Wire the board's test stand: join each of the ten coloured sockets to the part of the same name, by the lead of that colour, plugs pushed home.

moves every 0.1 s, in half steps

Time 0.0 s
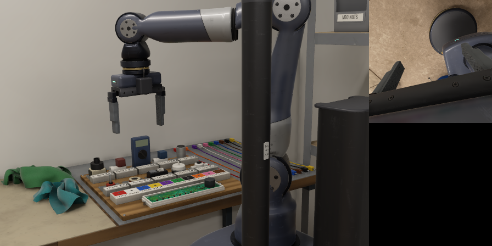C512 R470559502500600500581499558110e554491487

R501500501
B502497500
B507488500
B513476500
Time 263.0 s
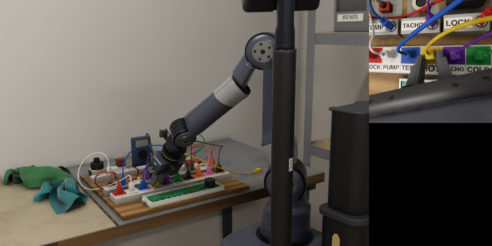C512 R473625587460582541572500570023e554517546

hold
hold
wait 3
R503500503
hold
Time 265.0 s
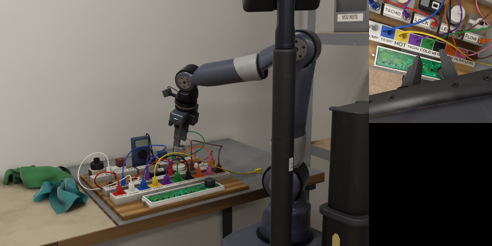C512 R495592595488594531544478587034e575515538

R593490556499472456500
R593492556499472456500
R591492556499474456500
R591492556499474456500
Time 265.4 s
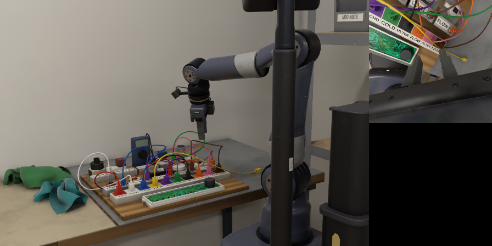C512 R515590607511595528517470594034e573515538

R588496556499472456500
R589498555500472455500
R591502556499472453500
R591510556500472455500
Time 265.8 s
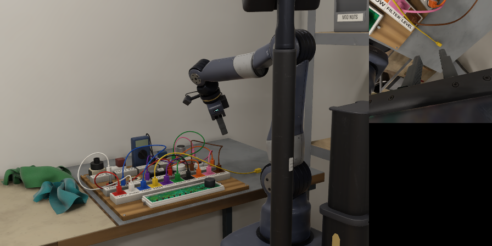C512 R531589617532590531491471595034e570515540

R592518558499472456500
R589528555499472456500
R585540554500474458500
R578556549500474460500
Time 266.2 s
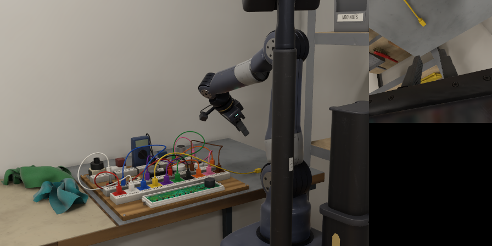C512 R553595630553575538461482590034e567515544

R568570545499474462500
R554584537499476465500
R540594528500480469500
R523590517501484476500
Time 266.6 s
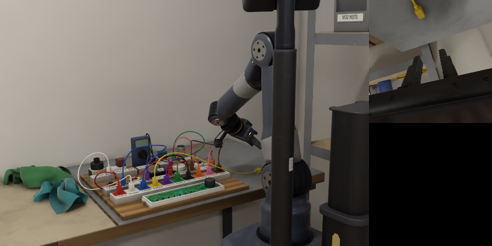C512 R565612637564561547444495582034e559517557

R513582510500488483500
R506560503500492492500
R503538500
R503516500
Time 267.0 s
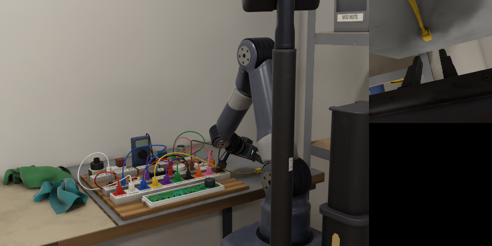C512 R567625638565556551439500579034e552521569

hold
R500500500
hold
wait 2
R497512503499500501491
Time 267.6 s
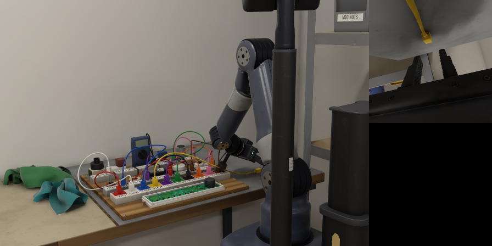C512 R567626639565556551438500579034e552521569

R496526504
R497530503499500501500
R499524501
R500518500
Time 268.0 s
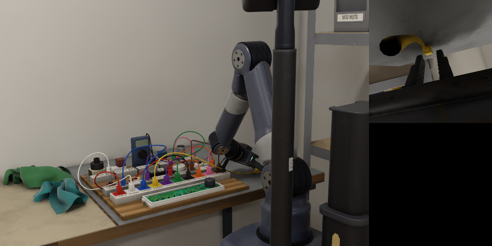C512 R566632639565557550438500579025e549523574

R500514500
R501510499
hold
hold
